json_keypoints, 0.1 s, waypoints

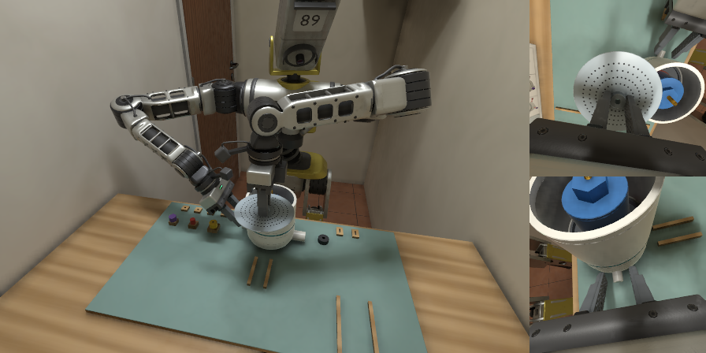R 338 -101 71, 1 66 -75, 100 -1 0, 36. L 442 -14 203, 0 0 -100, -100 2 0, 23. Base. Camera 915 73 583, -83 -15 -53, -19 98 1
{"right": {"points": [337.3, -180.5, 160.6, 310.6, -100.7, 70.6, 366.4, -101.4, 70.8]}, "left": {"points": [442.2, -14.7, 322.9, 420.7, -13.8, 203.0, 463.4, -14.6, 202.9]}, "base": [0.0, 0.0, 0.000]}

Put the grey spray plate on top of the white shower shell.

{"right": {"points": [334.9, -180.4, 157.9, 308.6, -99.8, 68.5, 364.4, -100.7, 68.7]}, "left": {"points": [441.8, -17.3, 323.2, 432.1, -17.1, 203.2, 452.3, -17.4, 203.3]}}
